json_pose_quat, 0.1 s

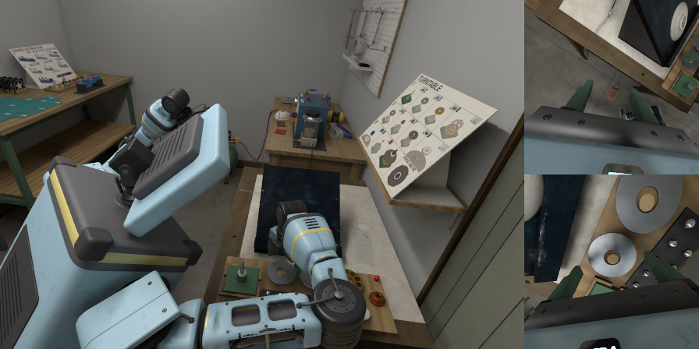R 511 -166 60, 0 0 -100, -6 -100 0, 110. L 484 272 281, 38 -19 -91, -42 -91 1, 65. Base. Camera 26 -569 756, 58 64 -51, 77 -63 8
{"right": {"position": [0.511, -0.166, 0.060], "rotation": [0.001, -1.000, 0.030, 0.000], "gripper": 0.110}, "left": {"position": [0.484, 0.272, 0.281], "rotation": [0.050, 0.953, -0.211, 0.212], "gripper": 0.065}, "base": [0.000, 0.000, 0.000]}

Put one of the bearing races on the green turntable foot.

{"right": {"position": [0.512, -0.167, 0.041], "rotation": [-0.003, -1.000, 0.026, 0.002]}}
